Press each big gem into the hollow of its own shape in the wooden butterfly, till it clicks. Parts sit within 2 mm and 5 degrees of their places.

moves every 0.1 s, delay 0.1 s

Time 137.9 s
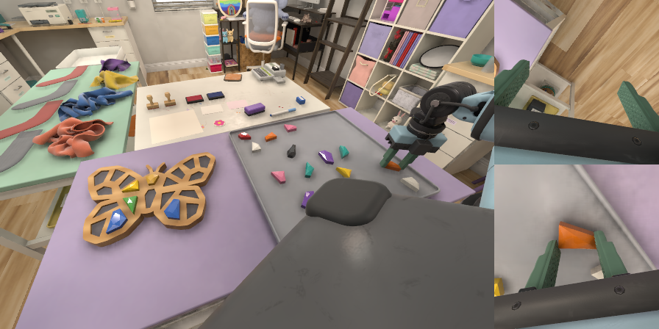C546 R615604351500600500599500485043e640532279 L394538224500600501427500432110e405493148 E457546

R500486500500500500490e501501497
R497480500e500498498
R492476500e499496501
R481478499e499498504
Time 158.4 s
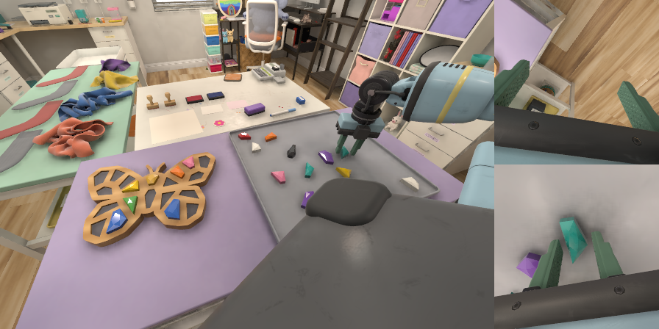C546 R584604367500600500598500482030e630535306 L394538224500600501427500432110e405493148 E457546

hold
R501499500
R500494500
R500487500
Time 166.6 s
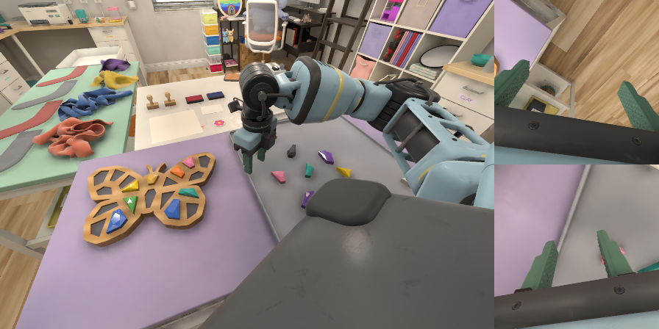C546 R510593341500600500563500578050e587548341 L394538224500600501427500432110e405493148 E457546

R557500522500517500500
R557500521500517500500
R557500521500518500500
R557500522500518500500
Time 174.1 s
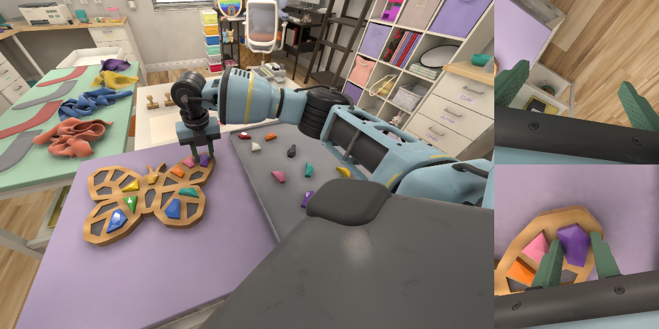C546 R468602356499600500595501531034e545554344 L394538224500600501427500432110e405493148 E457546

R500513500
R500512500
hold
R500508500
R500504500
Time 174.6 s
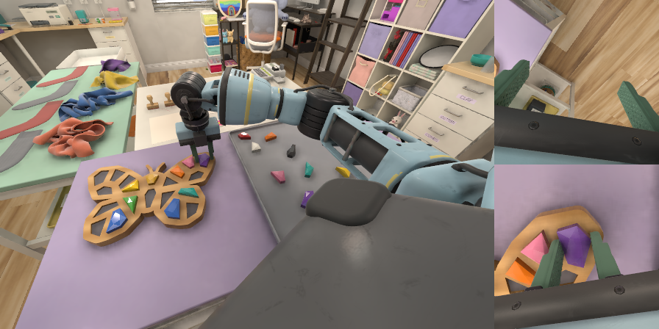C546 R468602356499600500595501531034e545554344 L394538224499600501427500432110e405493149 E457546

R500501500
R500498500
hold
hold
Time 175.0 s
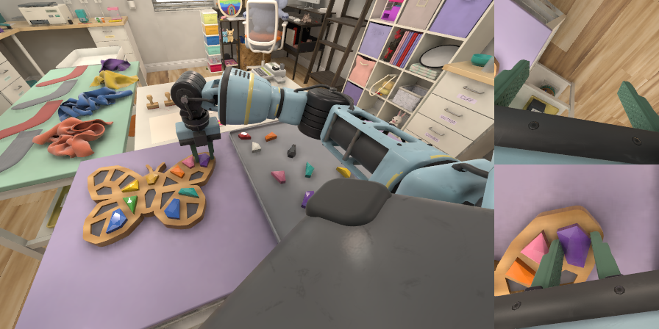C546 R469602356499600500595501531034e545554344 L394538224500600501427500432110e405493148 E457546

hold
R500498500500500499510
R500498500500500499505
hold
R500500500499500500500
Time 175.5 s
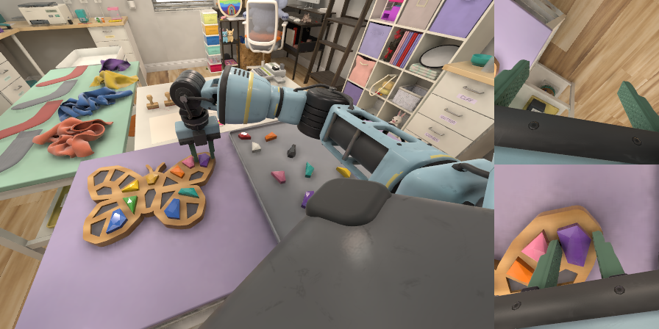C546 R468602356500600500595500531039e545553344 L394538224500600501427500432110e405493148 E457546

R500498500
R501494500
R501488500
R501483500
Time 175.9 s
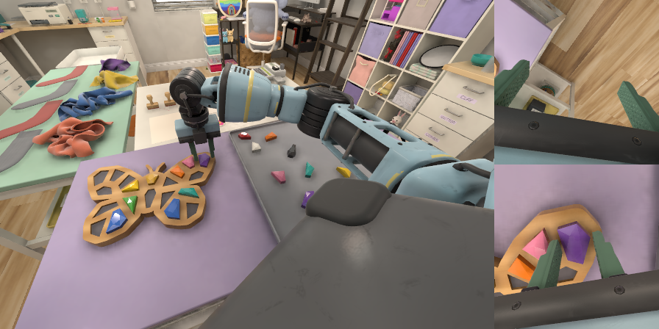C546 R469600356500600499595501531039e545553344 L394538224500600501427500432110e405493148 E457546

R505483500
R512486501
R525491503500499500505
R540496504500498500500
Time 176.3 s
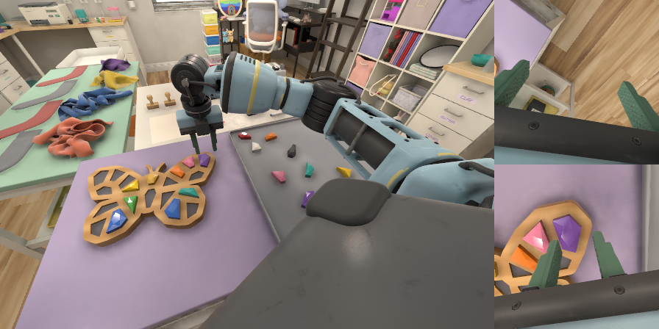C546 R472593356499600499595501531040e547550345 L394538224500600501427500432110e405493148 E457546

R551500503500498500500
R559501503500498500500
R562501502500498499500
R563500501500498499500
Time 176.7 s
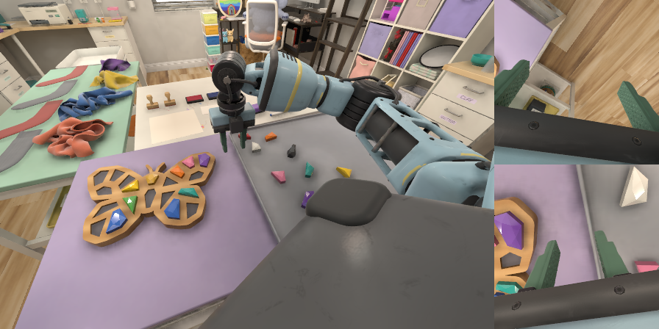C546 R495593358499600500594501534044e568550345 L394538224500600501427500432110e405493148 E457546

R563501499499498500500
R563501498499498500500
R563501496500497499500
R562500495500497500500
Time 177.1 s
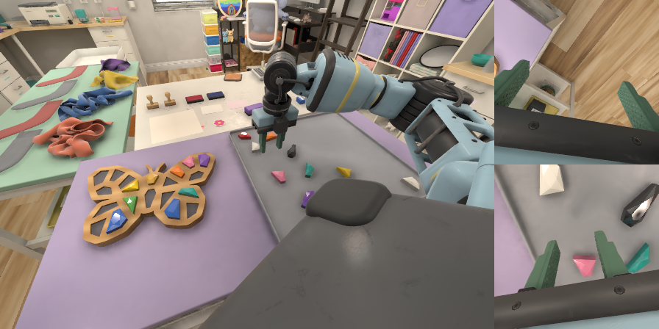C546 R523593357500600500593500537044e594547338 L394538224500600501427500432110e405493148 E457546

R562500494499498500500
R562500492499498500500
R562501491500498500500e544481455
R562501490500498499500
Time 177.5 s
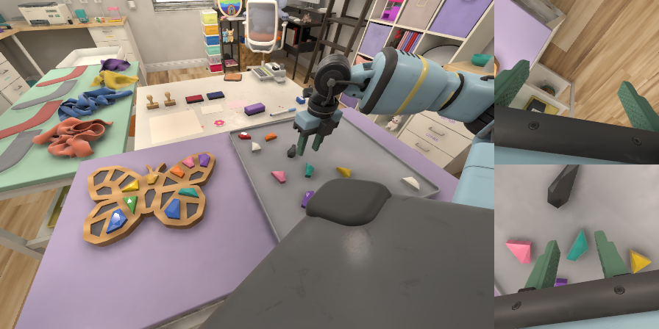C546 R551593354499600500591501541044e617539322 L394538224500600501427500432110e405493148 E457546

R561500488500498500500
R561500487500498500500
R560500486500498500500e523487448
R560500485499497500500e519493449
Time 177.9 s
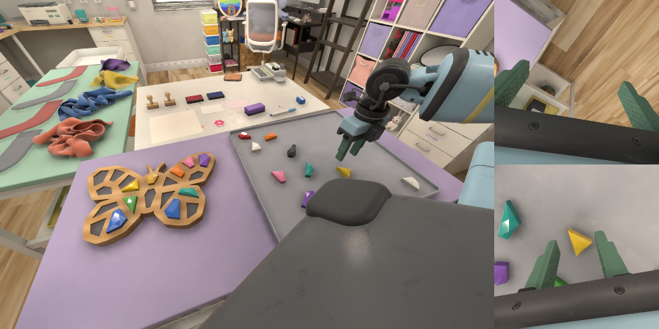C546 R578592349500600500590500543044e633531299 L394538224500600501427500432110e405493148 E457546

R560501484500497500500e515493448
R560502483e510493451
R555502483500498499500e506495458
R549504484e504498463
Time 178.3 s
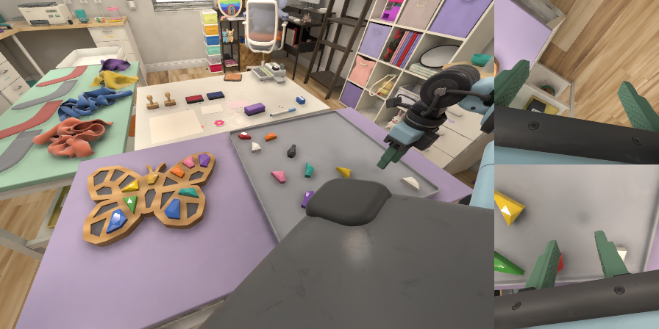C546 R604593342500600500589500546044e640528277 L394538224500600501427500432110e405493148 E457546

R540505487500498500500e502500472
R526506491e501501483
R513506495
R506504498
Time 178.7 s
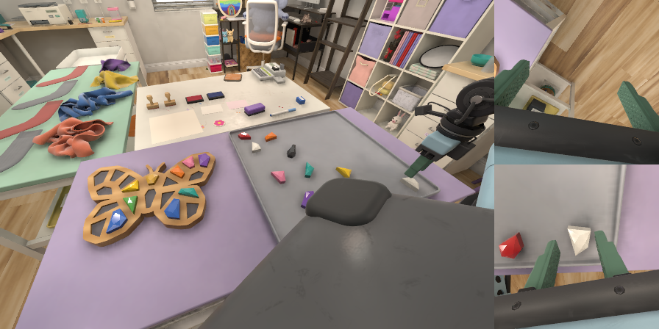C546 R619595337500600500587500549044e641528264 L394538224500600501427500432110e405493148 E457546

R501502500
hold
hold
hold
R500504500
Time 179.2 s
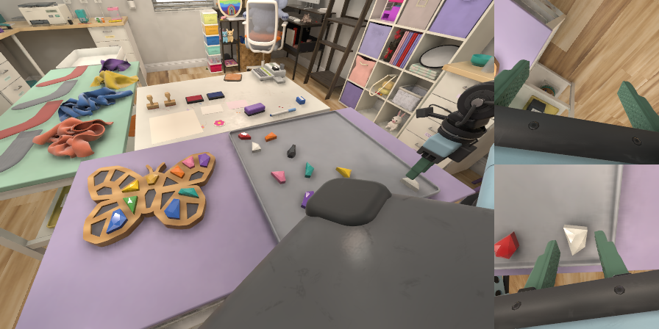C546 R620596337500600500587500549044e641528263 L394538224500600501427500432110e405493148 E457546

R500508500500499500500
R500511501
R500513501
R499512500
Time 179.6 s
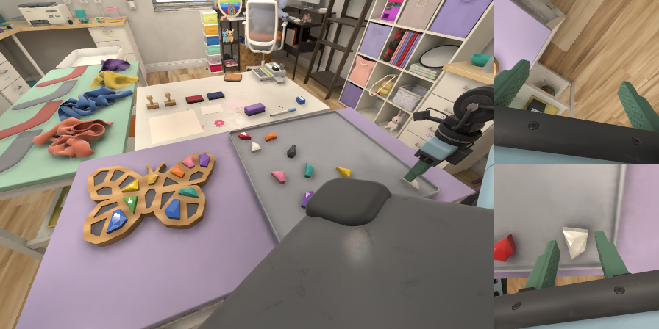C546 R620599337500600500587500550044e641528264 L394538224500600501427500432110e405493148 E457546

R500509500
R500506500
R500503500500499500477
hold
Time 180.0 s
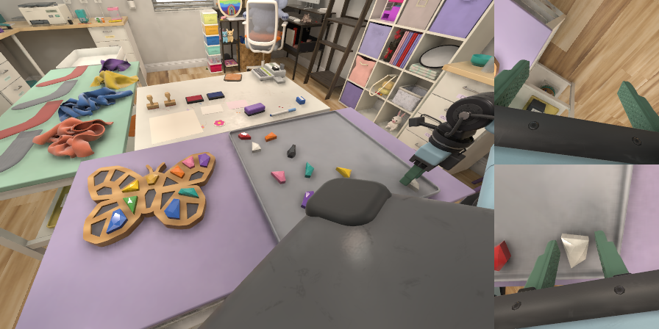C546 R620603337500600500587500549044e642529265 L394538224500600501427500432110e405493148 E457546

R500500500500500500500
hold
R500499500
R500494500e500501498
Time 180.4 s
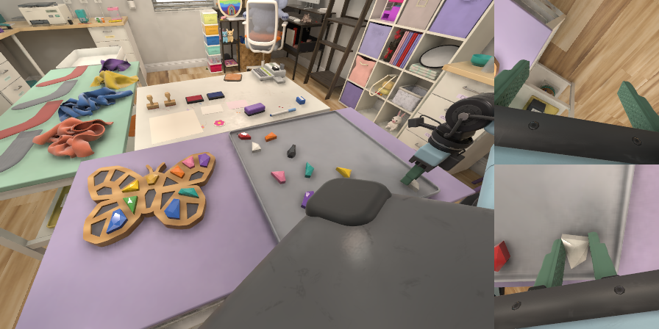C546 R620603337500600500587500550029e642529265 L394538224500600501427500432110e405493148 E457546

R500487500e500500497
R498480501e500498497
R494476503
R483478508500501500500
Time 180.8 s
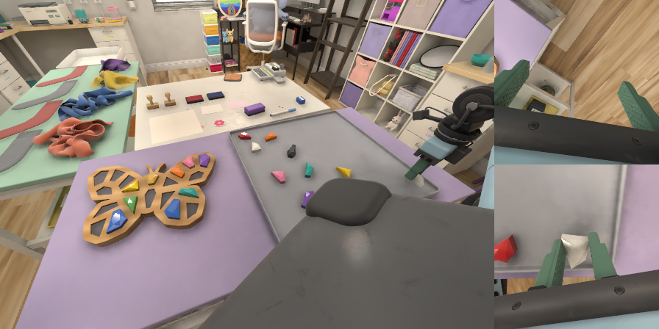C546 R619597337500600500587500550029e641529264 L394538224500600501427500432110e405493148 E457546

R471483514500502500500
R457492518499502500500e497500535
R447498521499502500500e494505546
R442500520500503499500e491506549
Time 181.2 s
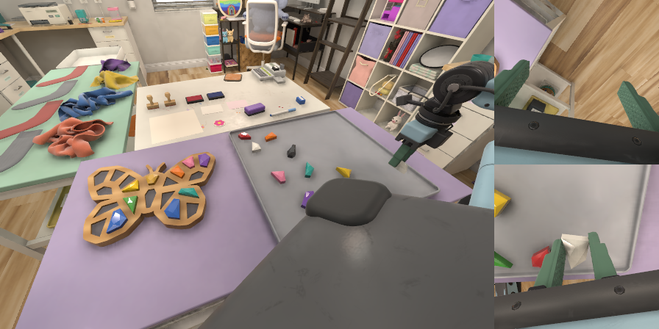C546 R604591344500600500588500548029e640527273 L394538224499600501427500432110e405493148 E457546

R439499517e487507550
R437499513500502500500e484509550
R437500510500503501500e479513551
R437500507500503500500
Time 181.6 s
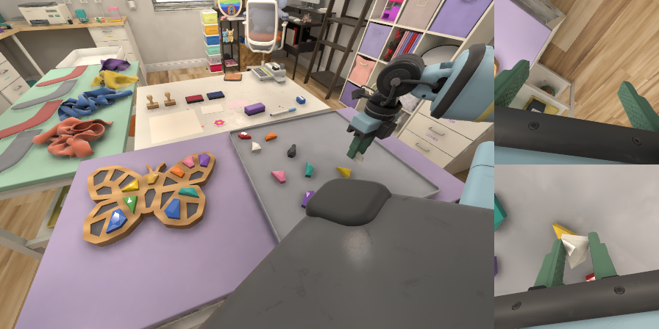C546 R577591350501600500590500544029e635530296 L394537224500600501427500432110e405493148 E457546

R436499504500503500500
R437500499500503500500
R436500496501503500500
R437500493501503500500
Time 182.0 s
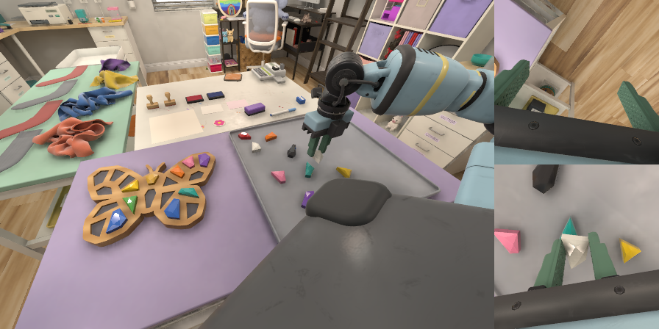C546 R549591351501600500592500540029e622537318 L394538224499600501427500432110e405493148 E457546

R438499490500503500500
R438499486500503501500e449515534
R439500483500503501500
R440500480500502500500
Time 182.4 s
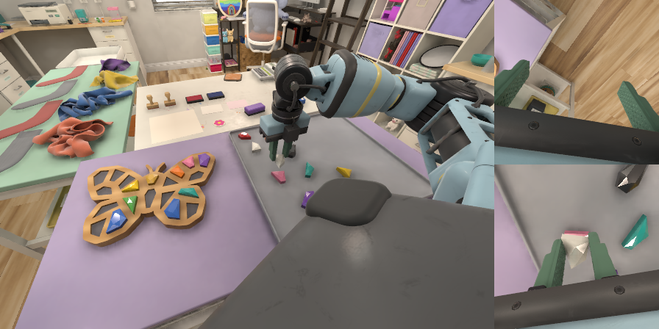C546 R521591346500600500593500536029e600546335 L394538224499600501427500432110e405493148 E457546

R441500477500502500500
R442500474500503500500
R443500470500503500500e438505510
R445500467501503500500e441498506
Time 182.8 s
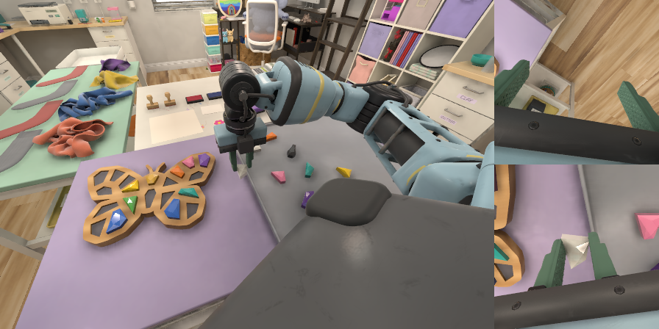C546 R495591335501600500595500532029e573551344 L394538224499600501427500432110e405493148 E457546

R448501465500503501500e443493501
R455505465500502501500e449496497
R462508468500502501500
R473510477
